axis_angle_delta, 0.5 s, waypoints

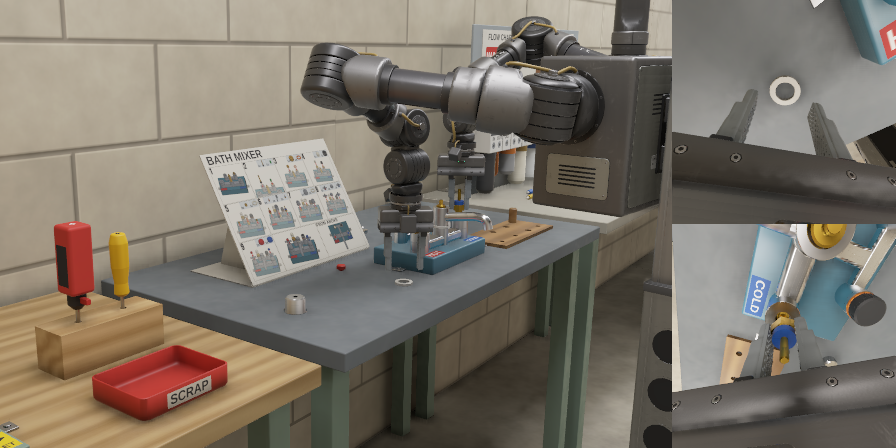R 480 -89 942, 0 0 -100, 78 62 0, 24. L 403 210 866, 1 -1 -100, -66 -75 0, 56. Base. Camera -585 1430 1304, 68 -70 -22, -72 -70 1

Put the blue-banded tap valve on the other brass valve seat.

right position: 0.0 -0.1 -0.6; rotation: 0.60 -0.03 -0.80 0.3; gripper: 1.6
left position: 0.0 0.0 0.0; rotation: 0.74 0.54 -0.40 0.4
base: 0.0 0.0 0.0
